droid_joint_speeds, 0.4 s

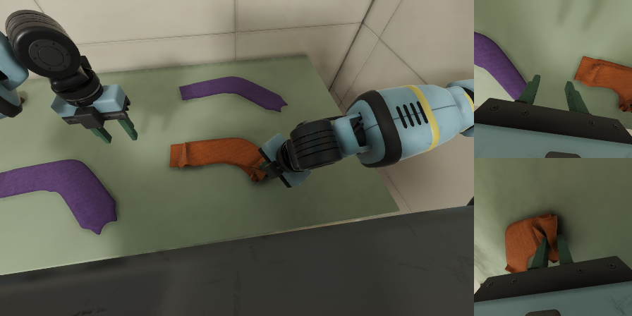R joints 116 43 -111 131 53 -64 154, 424 -124 823, 32 20 -92, -77 -51 -38, 18. L joints 119 46 -90 104 91 -90 59, 508 223 923, 0 -1 -100, 1 -100 1, 50. Torso joints 394. Base. Head -8 58. Camera 187 -10 1283, 52 -7 -85, -14 -99 0

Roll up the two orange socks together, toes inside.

[-0.03, 0.01, -0.01, 0.01, -0.06, 0.00, 0.02, 0.95, 0.00, 0.00, 0.00, 0.00, 0.00, 0.00, 0.00, 0.55, 0.000, 0.000, 0.000, 0.000, 0.00, 0.00]
